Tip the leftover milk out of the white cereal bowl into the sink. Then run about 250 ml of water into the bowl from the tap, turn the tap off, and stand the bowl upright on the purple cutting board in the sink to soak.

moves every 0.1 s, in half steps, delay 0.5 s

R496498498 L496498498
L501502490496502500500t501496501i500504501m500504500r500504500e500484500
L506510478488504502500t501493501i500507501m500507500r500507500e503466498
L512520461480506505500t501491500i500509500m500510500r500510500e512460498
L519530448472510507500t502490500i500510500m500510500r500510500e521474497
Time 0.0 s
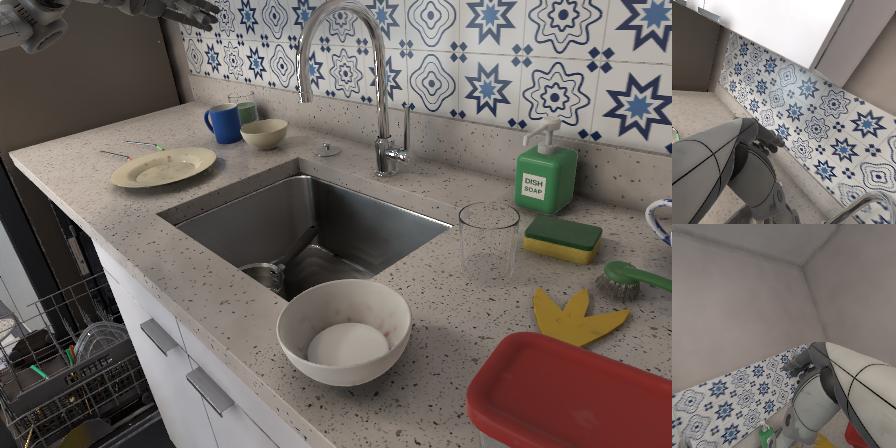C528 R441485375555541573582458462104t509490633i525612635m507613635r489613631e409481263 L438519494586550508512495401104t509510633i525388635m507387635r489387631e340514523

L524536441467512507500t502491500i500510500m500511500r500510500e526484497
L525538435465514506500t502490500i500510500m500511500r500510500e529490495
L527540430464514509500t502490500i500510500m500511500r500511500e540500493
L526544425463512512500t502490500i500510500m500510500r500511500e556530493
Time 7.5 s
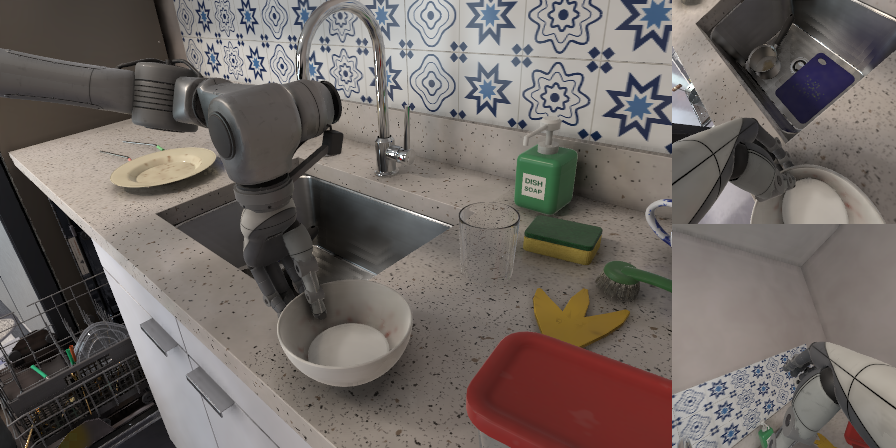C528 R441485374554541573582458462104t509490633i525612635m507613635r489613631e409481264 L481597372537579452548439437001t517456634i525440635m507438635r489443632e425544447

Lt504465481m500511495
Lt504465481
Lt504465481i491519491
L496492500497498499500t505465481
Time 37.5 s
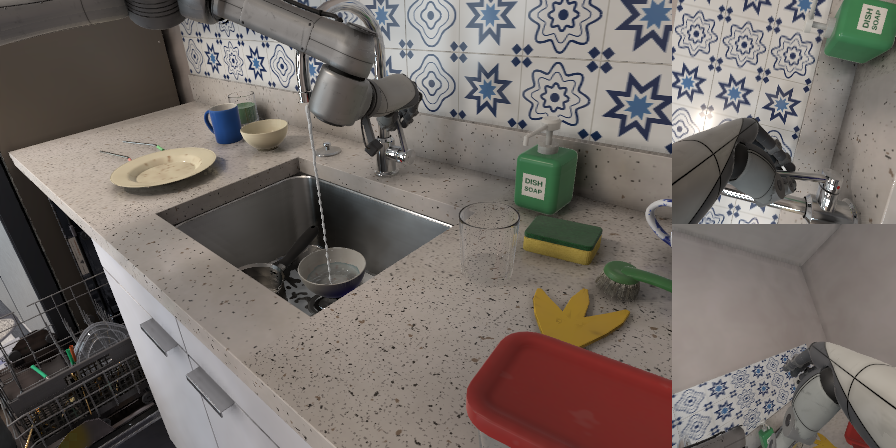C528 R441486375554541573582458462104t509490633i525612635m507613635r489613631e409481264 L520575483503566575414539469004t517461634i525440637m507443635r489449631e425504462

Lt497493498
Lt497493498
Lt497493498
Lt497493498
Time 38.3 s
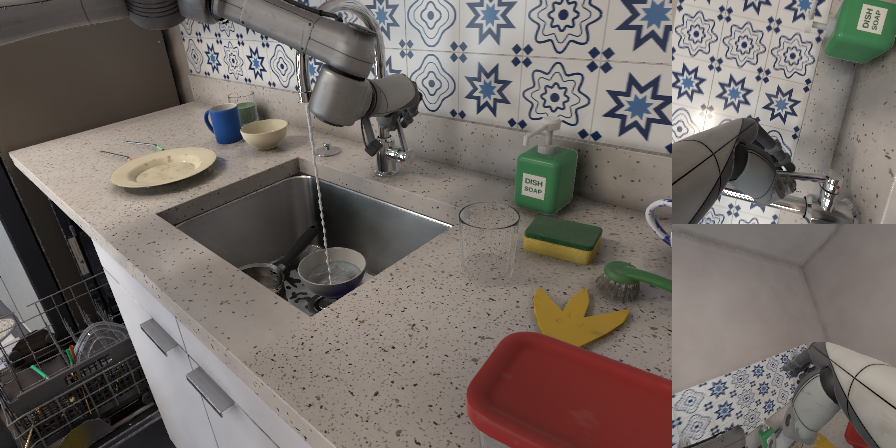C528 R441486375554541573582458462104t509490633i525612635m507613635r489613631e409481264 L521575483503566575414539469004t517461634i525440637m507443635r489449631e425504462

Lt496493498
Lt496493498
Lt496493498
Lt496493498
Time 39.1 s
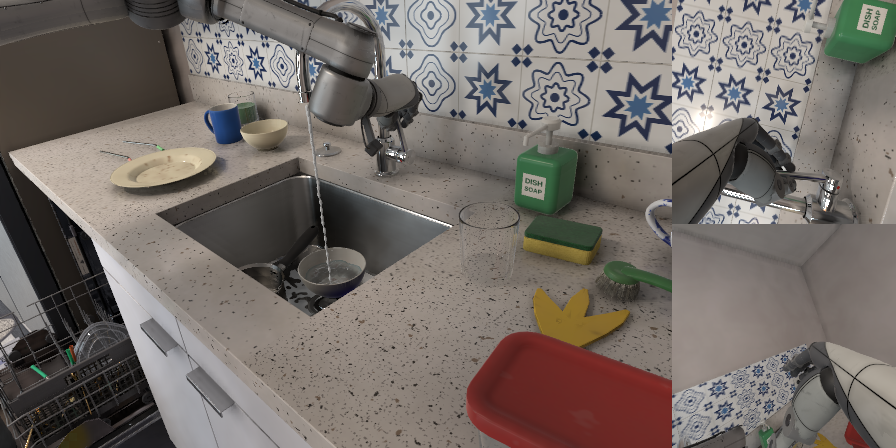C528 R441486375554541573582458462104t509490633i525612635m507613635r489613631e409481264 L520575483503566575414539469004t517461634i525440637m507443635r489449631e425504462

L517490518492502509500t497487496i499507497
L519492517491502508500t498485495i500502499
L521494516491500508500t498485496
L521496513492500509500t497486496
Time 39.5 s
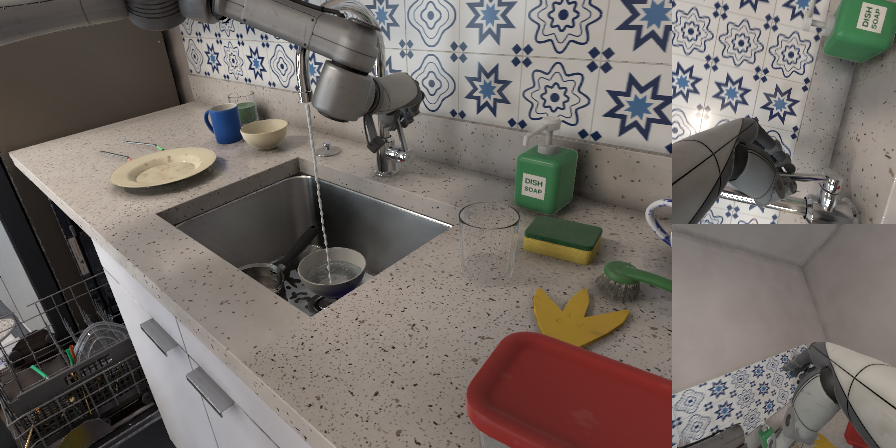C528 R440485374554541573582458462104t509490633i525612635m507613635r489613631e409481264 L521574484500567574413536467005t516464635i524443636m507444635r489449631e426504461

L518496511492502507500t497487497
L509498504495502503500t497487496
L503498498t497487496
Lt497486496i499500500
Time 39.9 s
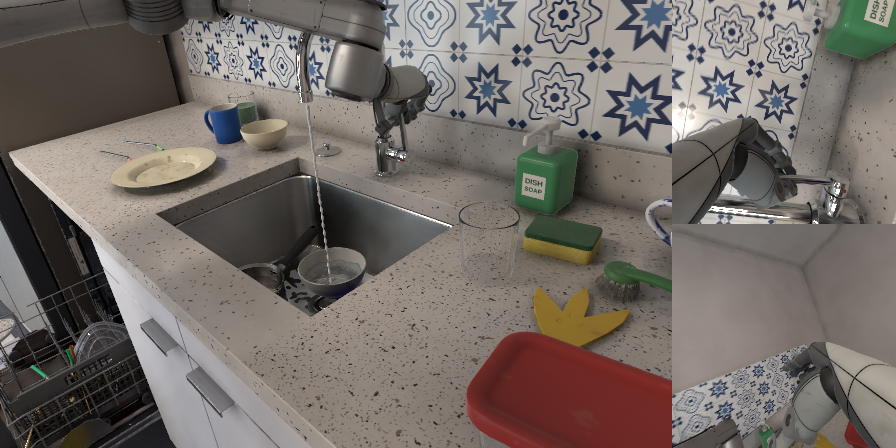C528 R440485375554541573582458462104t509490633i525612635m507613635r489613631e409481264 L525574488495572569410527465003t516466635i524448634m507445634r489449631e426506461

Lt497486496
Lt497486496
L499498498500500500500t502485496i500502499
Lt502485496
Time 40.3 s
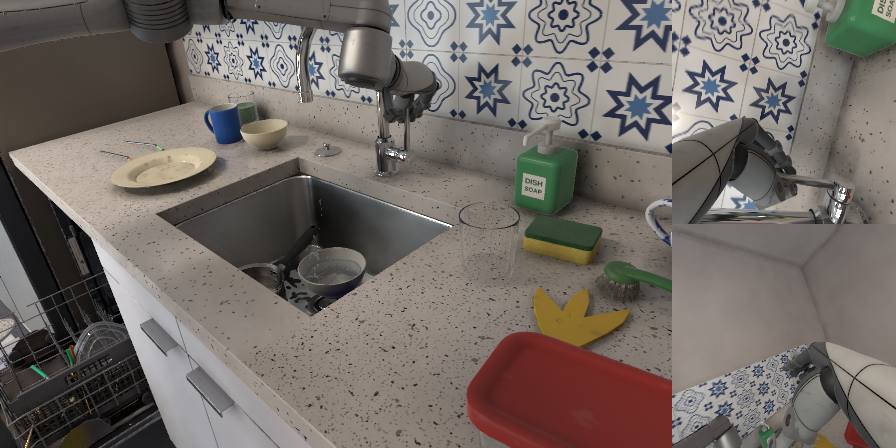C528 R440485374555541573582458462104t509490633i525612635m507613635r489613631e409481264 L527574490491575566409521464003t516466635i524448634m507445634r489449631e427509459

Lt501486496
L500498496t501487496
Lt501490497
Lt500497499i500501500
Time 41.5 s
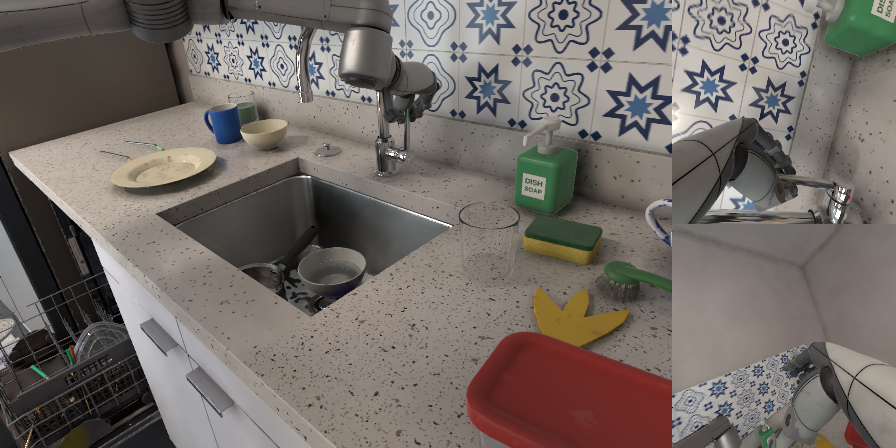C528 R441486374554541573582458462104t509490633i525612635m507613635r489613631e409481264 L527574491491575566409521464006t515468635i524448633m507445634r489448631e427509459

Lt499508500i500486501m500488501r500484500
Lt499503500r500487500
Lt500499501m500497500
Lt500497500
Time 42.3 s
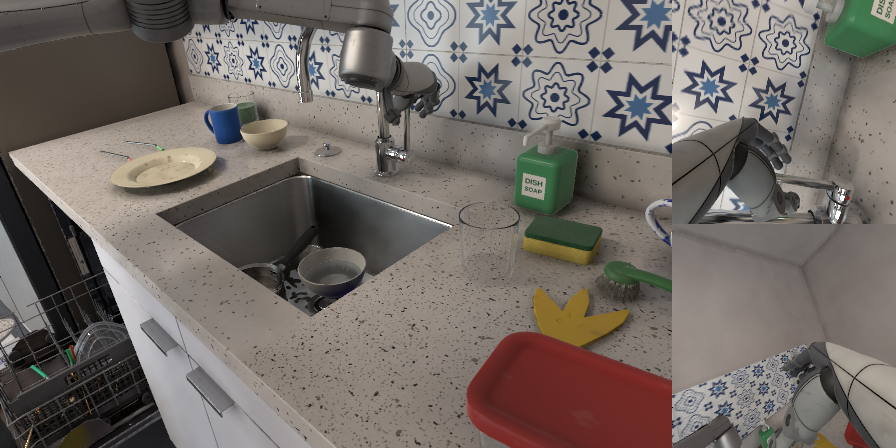C528 R441485374554541573582458462104t509490633i525612635m507613635r489613631e409481264 L527574490491575566409521464040t514479634i525423635m507423636r489423631e427508459

L473468449492478491500
L465480455487472489500
L460492463487468489500
L458496466487466489500
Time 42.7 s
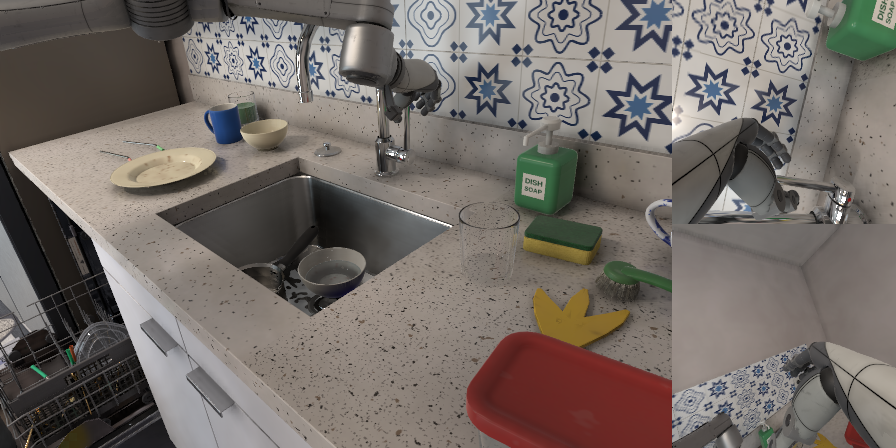C528 R441486375554541573582458462104t509490633i525612635m507613635r489613631e409481264 L528571488491575566409521464038t514477634i525422635m507422635r489422631e427508459

L460498465487466489500
L458500466484466488500
L458498466484466488500
L458498466487466489500
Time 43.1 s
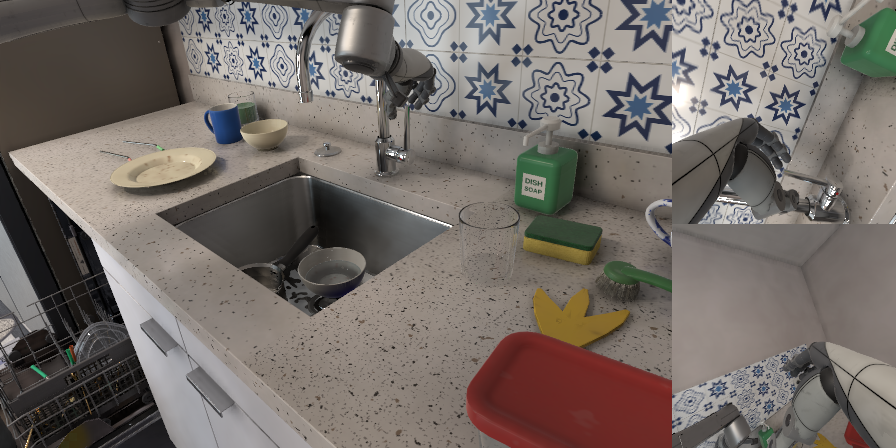C528 R441485374554541573582458462104t509490633i525612635m507613635r489613631e409481264 L523567478487580558418525448037t514476634i525422635m507422635r489422631e427502457

L458500466487466489500
L459502468487466489500
L460504470487466489500
L461510472486466487500
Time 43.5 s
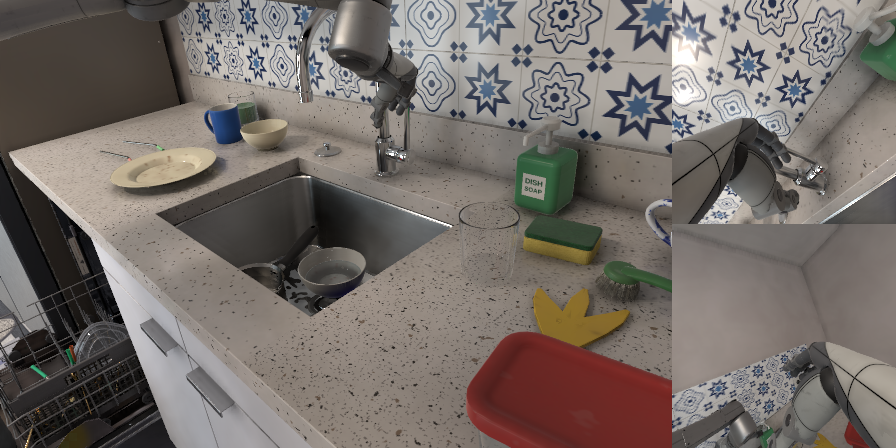C528 R441486374554541573582458462104t509490633i525612635m507613635r489613631e409481264 L514567470482588545437525427037t514476634i525422635m507422635r489422631e427500456

L463516475488466486500
L464522477488466486500
L467526478489468485500
L468530479489468485500
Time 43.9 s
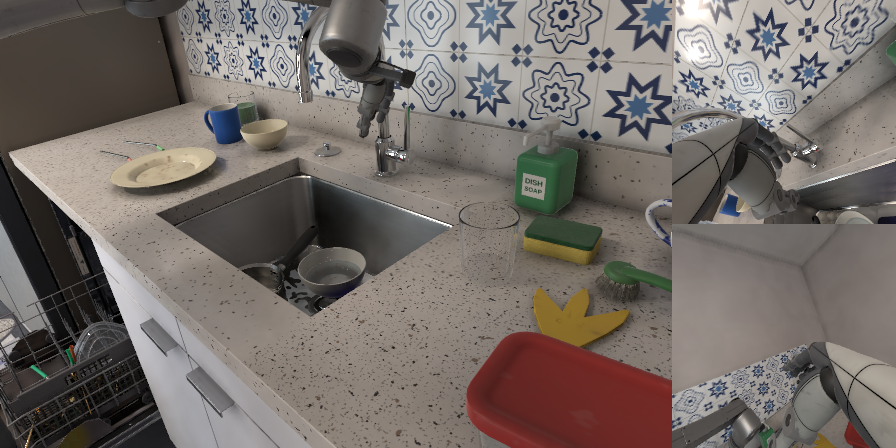C528 R441485374554541573582458462104t509490633i525612635m507613635r489613631e409481264 L506568463481593532459522411037t514476634i525422635m507422635r489422631e427499457

L469534481489466485500
L472540484491466484500
L475542484491468484500
L475546484493468483500
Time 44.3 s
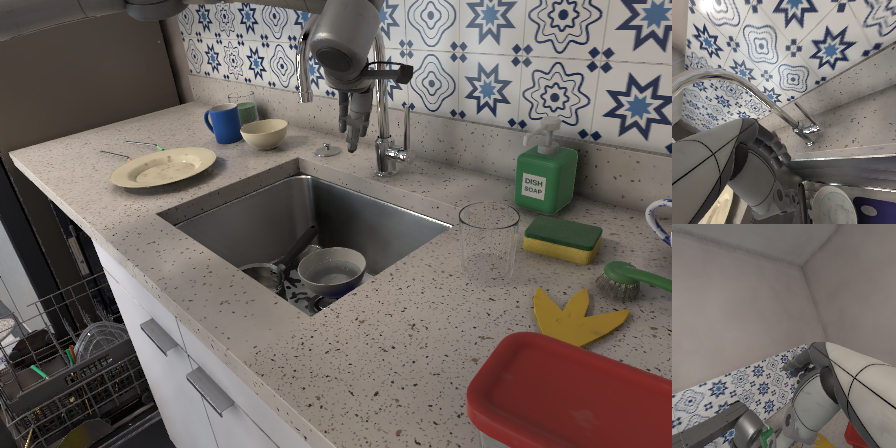C528 R441485374554541573582458462104t509490633i525612635m507613635r489613631e409481264 L499572457486597518485516403037t514476634i525422635m507422635r489422631e426501459

L473546485493468483500
L474546487493468483500
L476546486493468483500
L475548484493468483500
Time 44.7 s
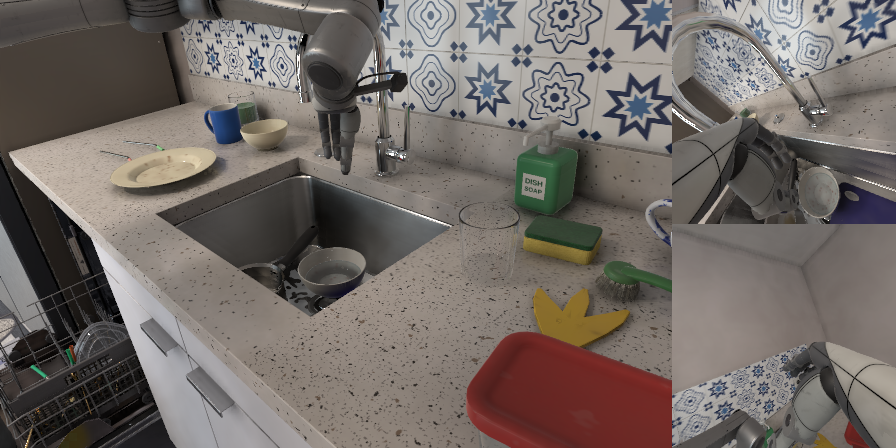C528 R441485374554541573582458462104t509490633i525612635m507613635r489613631e409481264 L493581452495599509511510401037t514476634i525422635m507422635r489422631e426506462

L475548484492468482500
L475546484492468482500
L475546484493468483500
L475546484491470484500
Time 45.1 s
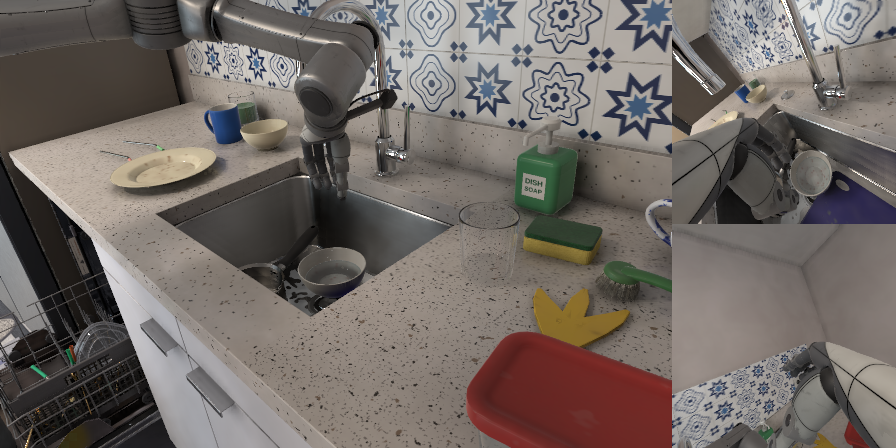C528 R441485374554541573582458462104t509490633i525612635m507613635r489613631e409481264 L489591449507600504536501407037t514476634i525422635m507422635r489422631e425512464

L475546484490470483500
L476546486492468482500
L477544488493468483500
L477542488494468485500
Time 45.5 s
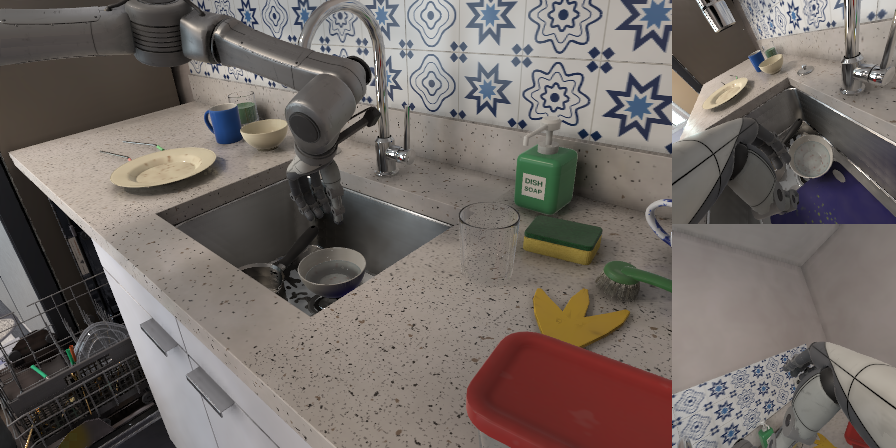C528 R441485374554541573582458462104t509490633i525612635m507613635r489613631e409481264 L484602446520598502557490418037t514476634i525422635m507422635r489422631e423520467

L479538491494468485500
L479534496494466485500
L480532502494466485500
L482528505492468486500
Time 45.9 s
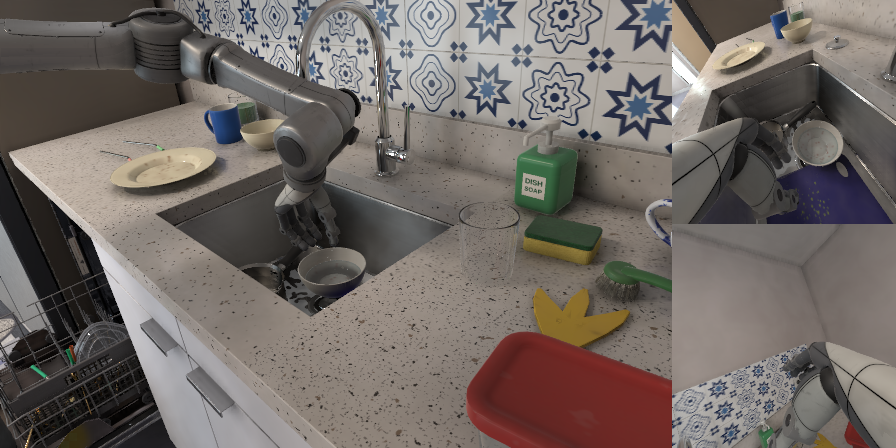C528 R441485374554541573582458462104t509490633i525612635m507613635r489613631e409481264 L480613443533595503573477435037t514476634i525422635m507422635r489422631e421527470

L483524507492466486500
L485520511493466488500
L486518515494466490500
L487514517494466490500
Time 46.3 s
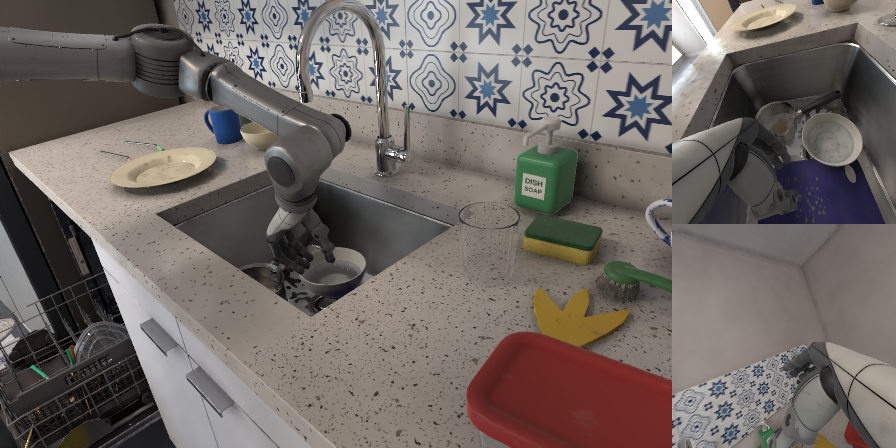C528 R441485374554541573582458462104t509490633i525612635m507613635r489613631e409481264 L476622442542590509583466457037t514476634i525422635m507422635r489422631e418533472

L488512519494466490500
L489512520494464490500
L489512520494464490500
L488512519494466490500
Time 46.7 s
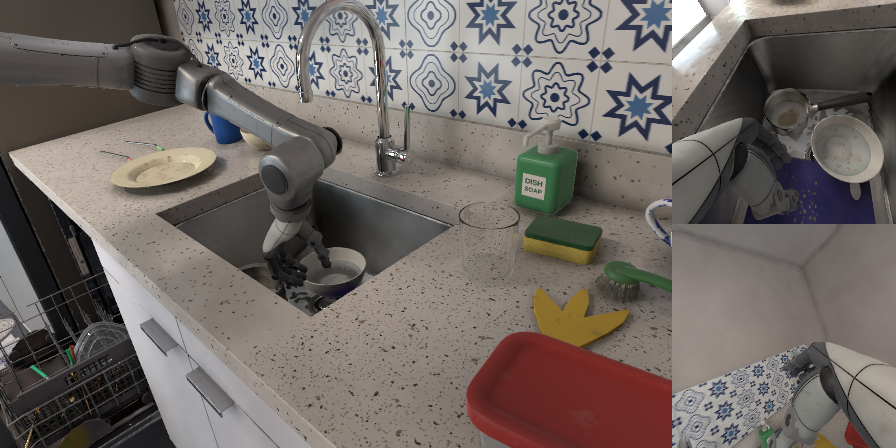C528 R441485374554541573582458462104t509490633i525612635m507613635r489613631e409481263 L474627444548587516588455481037t514476634i525422635m507422635r489422631e415538476

L490510519494466490500
L489510520494466490500
L489512520494466490500
L490512519494466490500
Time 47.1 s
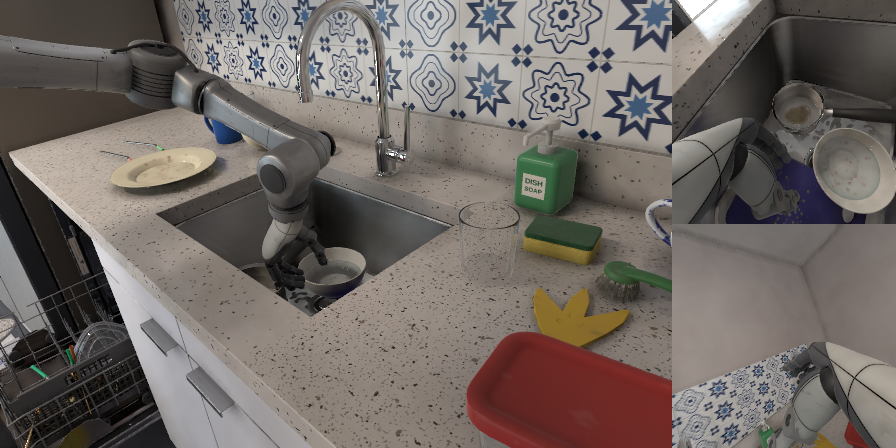C528 R441485374554541573582458462104t509490633i525612635m507613635r489613631e409481263 L472630449549584525585448508037t514476634i525422635m507422635r489422631e411540481

L490510519494464490500
L489510520495466491500
L490510519497468490500
L493508516497472490500
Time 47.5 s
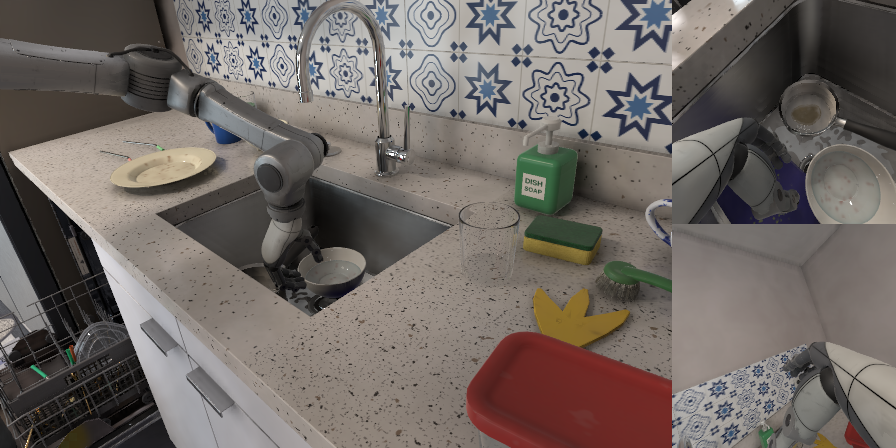C528 R441485374554541573582458462104t509490633i525612635m507613635r489613631e409481263 L469633454547581535576443531037t514476634i525422635m507422635r489422631e406542486

L493506511496480493500
L496502505498490497500
L497498499
hold
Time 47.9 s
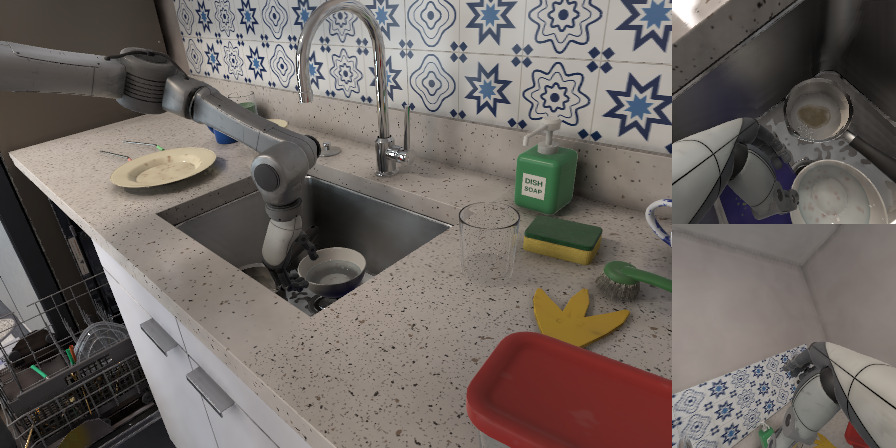C528 R441485374554541573582458462104t509490633i525612635m507613635r489613631e409481263 L468636459542580544560439552037t514476634i525422635m507422635r489422631e402544490

hold
L498514501
L499532503
L500546504
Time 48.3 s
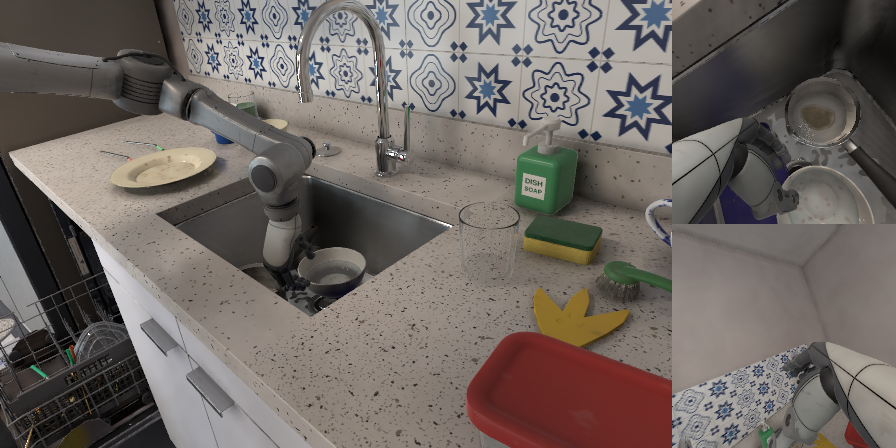C528 R441485375554541573582458462104t509490633i525612635m507613635r489613631e409481263 L467638461540579547550438560037t514476634i525422635m507422635r489422631e399545492

L503550505
L506546506
L506538510
L508528509
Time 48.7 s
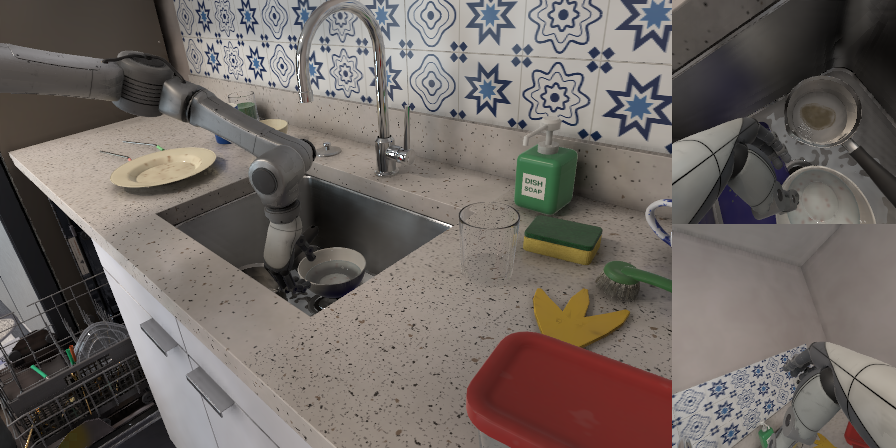C528 R441485374554541573582458462104t509490633i525612635m507613635r489613631e409481263 L467640462540579547550438560037t514476634i525422635m507422635r489422631e399545491

L506518510
L503508505
hold
hold
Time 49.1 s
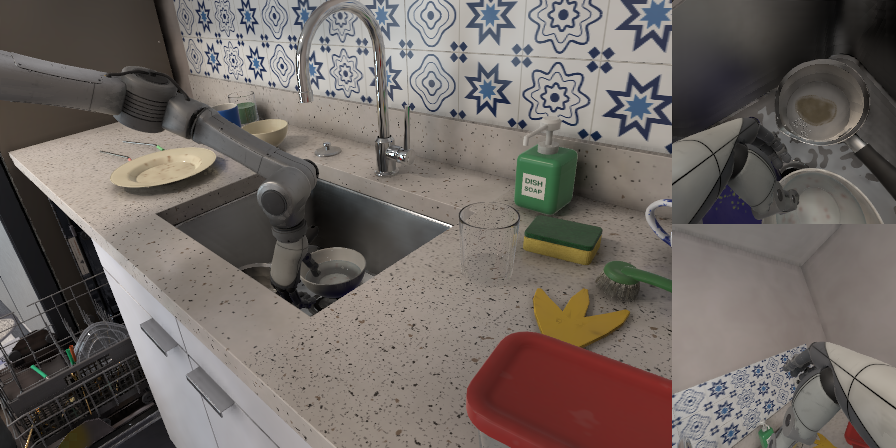C528 R441486374554541573582458462104t509490633i525612635m507613635r489613631e409481263 L468651463539579547551438560037t514476634i525422635m507422635r489422631e400552487

hold
L497498499t500497500i500503500m500503500r500503500
Lt501496500i500505500m500505500r500505500
Lt501496500i500505500m500505500
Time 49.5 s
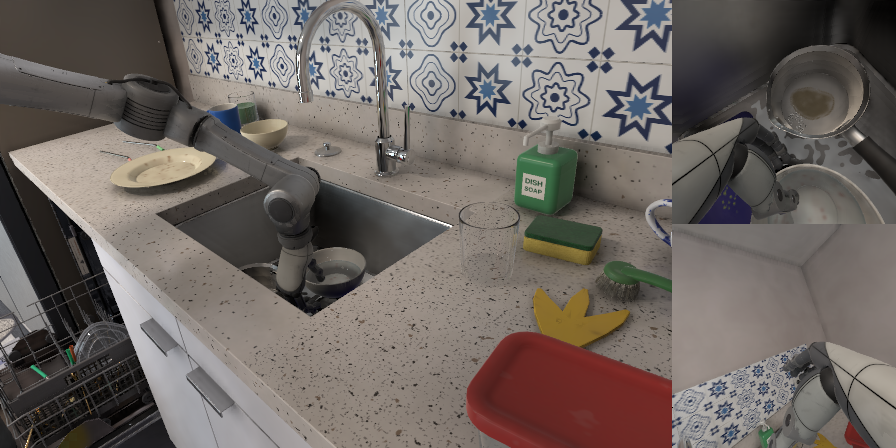C528 R441485374554541573582458462104t509490633i525612635m507613635r489613631e409481263 L470655465540579547551438560037t514476634i525422635m507422635r489422631e400555485

Lt501496500i500505500m500505500r500505500
Li500505500m500505500r500505500
Lt500497500i500505500m500505500r500505500
Lt500497500i500505500m500505500r500505500
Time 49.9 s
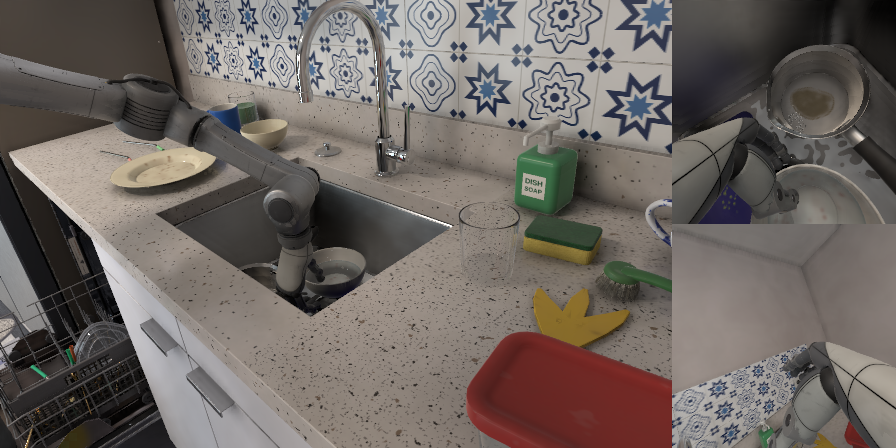C528 R441485374554541573582458462104t509490633i525612635m507613635r489613631e409481263 L470655465540579547551438560034t514475634i525424635m507424635r489424631e400555485

Lt501497500i500505500m500505500r500505500
Lt501496500i500505500m500505500r500505500
Li500505500m500505500r500505500
Lt501496500i500505500m500505500r500505500
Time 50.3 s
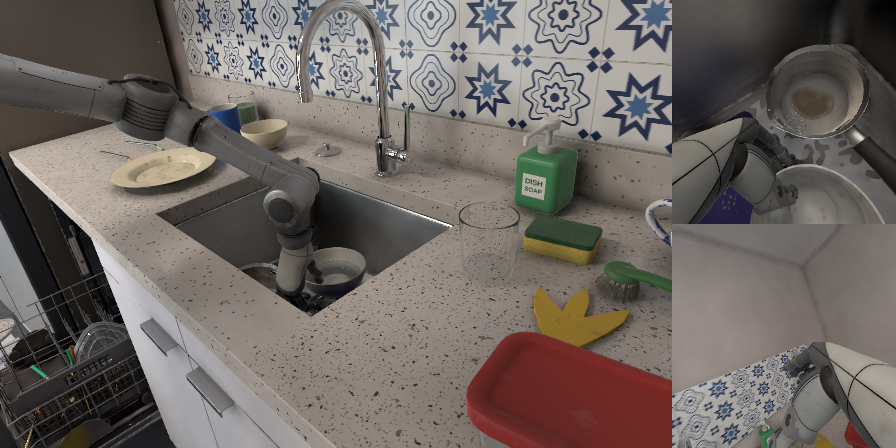C528 R441485374554541573582458462104t509490633i525612635m507613635r489613631e409481263 L470655465540579547551438560023t515470634i525431635m507431635r489430631e400555485

Lt501496501i500506500m500500499r500505500
Lt501496500i500500499m500499499r500505500
Lt501495500i500499499r500505500
Lt501495500r500501500
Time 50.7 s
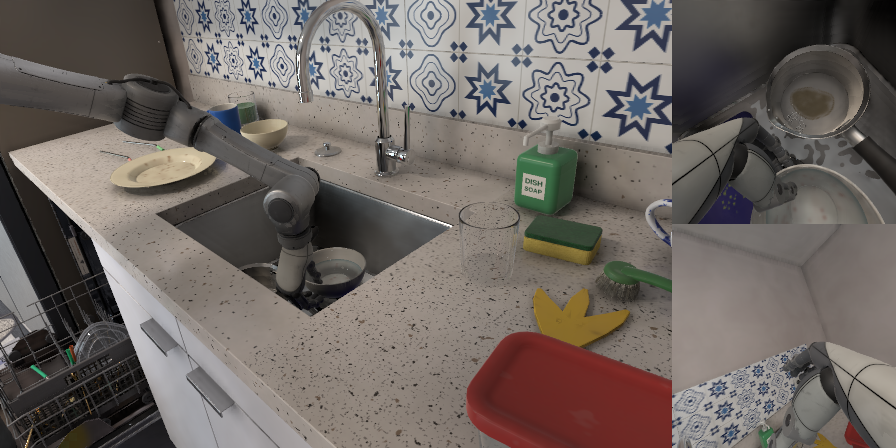C528 R441485374554541573582458462104t509490633i525612635m507613635r489613631e409481263 L470655465540579547551438560013t516466634i525437636m507437635r489437631e400555485

Lt501496500
Lt501493498i499503499m500502500r500502499
Lt502478491i498512496m499507498r500505498
Lt504466482i496519491m499511495r500507497
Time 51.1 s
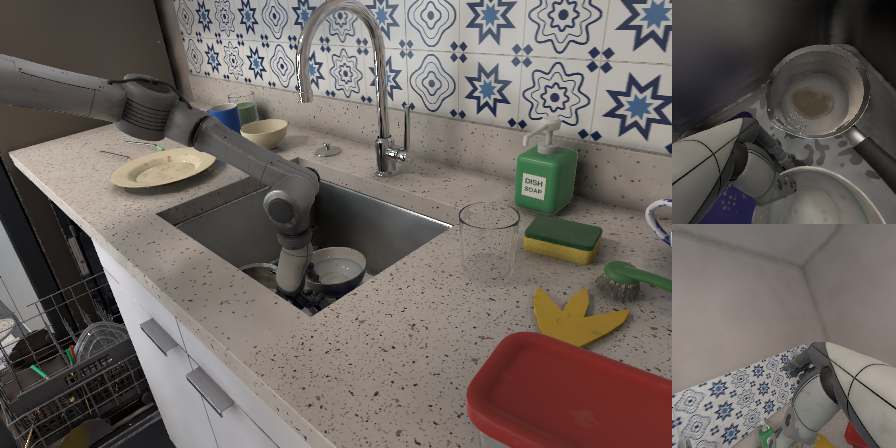C528 R441485374554541573582458462104t509490633i525612635m507613635r489613631e409481263 L470655465540579547551438560006t517461634i525440635m507438635r489442632e400555485

Lt505463479i496521490m499511494r500507497
Lt505465480m500510495
Lt504465480
Lt504465480
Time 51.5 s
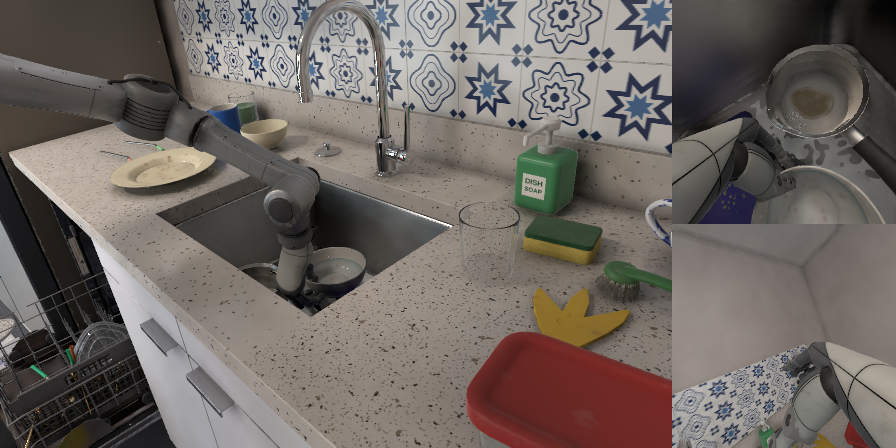C528 R441485375554541573582458462104t509490633i525612635m507613635r489613631e409481263 L470655466540579547551438560002t517457634i525440635m507438635r489442632e400555485

Lt504465480m499510495
Lt504465480
Lt504465480
Lt504465480
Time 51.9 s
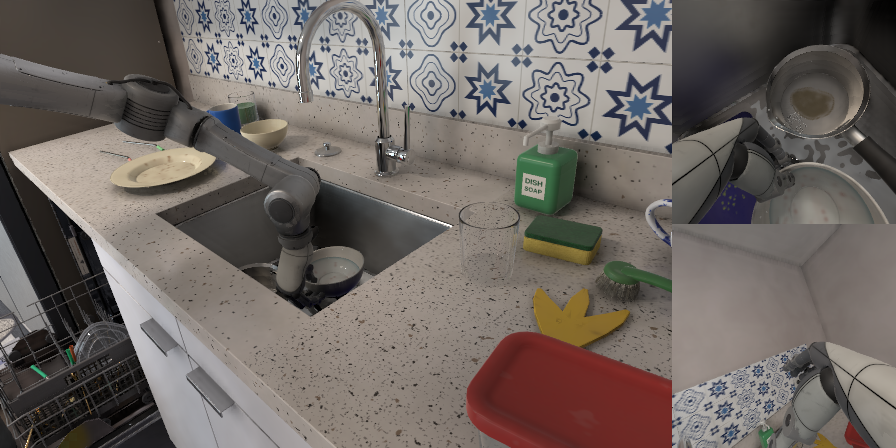C528 R441486374554541573582458462104t509490633i525612635m507613635r489613631e409481263 L470655465539579547551439560000t518455633i525441635m506440634r489444631e400555485

L501492497t504465480
Lt504465480
Lt504465480
Lt504465480
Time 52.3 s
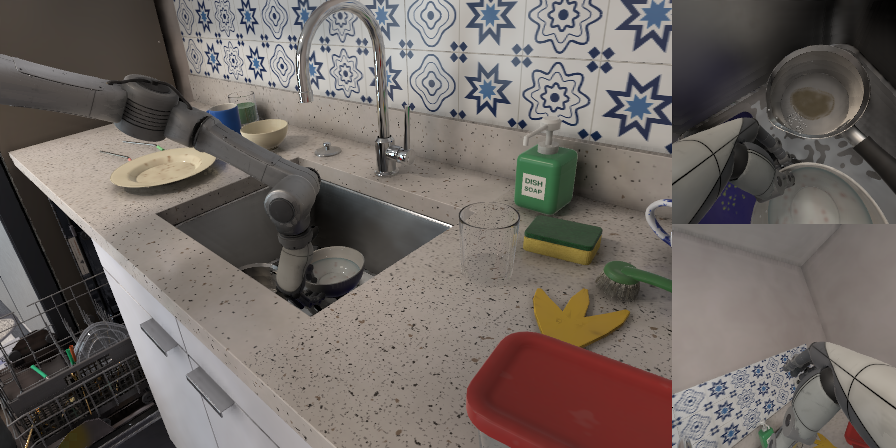C528 R441485375554541573582458462104t509490633i525612635m507613635r489613631e409481263 L470655465539579547551439561000t518455633i525441635m506440634r489444632e400555485

Lt504465480
Lt504465480
L496484498t504465480
L497474495t504465480
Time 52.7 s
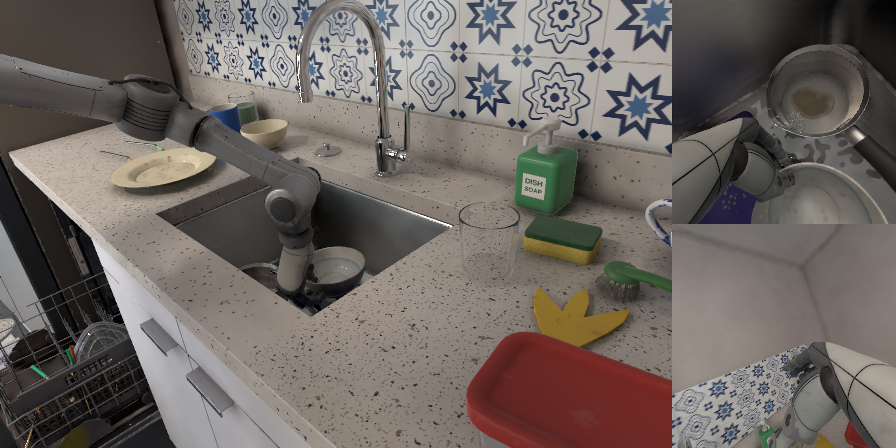C528 R441486375554541573582458462104t509490633i525612635m507613635r489613631e409481263 L470655465539579547551439561000t518455633i525441635m506440634r489444632e400555485

L501466486502504499500t504465480
L503462473502510499500t504465480
L505470456501516497500t504465480
L506484446503518498500t504465480
